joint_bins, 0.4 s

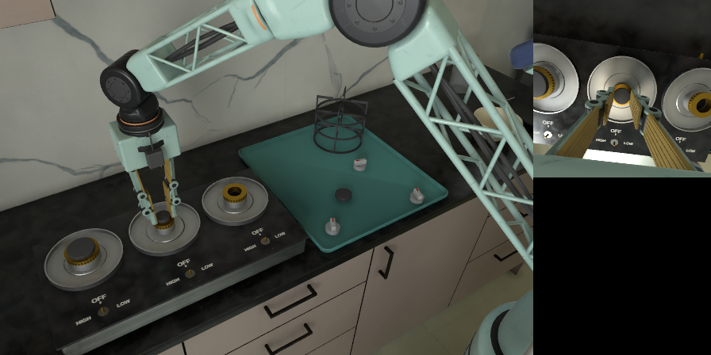R joints -41 37 84 0 59 41, 677 558 997, 0 0 -100, 0 -100 0, 34. Torso joints 21. Camera -103 714 1737, 66 -37 -65, -50 -87 -1

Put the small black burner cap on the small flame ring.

128 129 129 128 127 128 39 128
